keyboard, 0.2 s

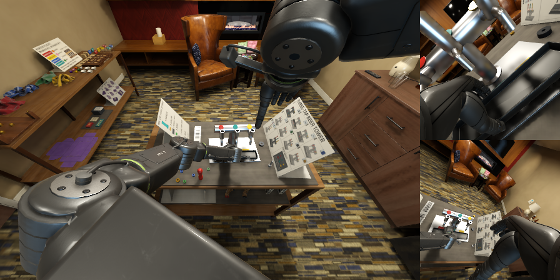R 126 206 257, 0 100 0, 49 0 87, 81, tips 13 -10 103, 18 89 104, 3 90 105, -11 90 102, -24 88 86. L 127 732 490, 0 100 8, 2 8 -100, 51, tips 12 -7 105, 18 -70 106, 3 -71 106, -11 -71 102, -23 -67 92. Base. Camera 775, 0 77 64, 100 0 0

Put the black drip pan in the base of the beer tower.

L> f2 w1 k2 l1 x15
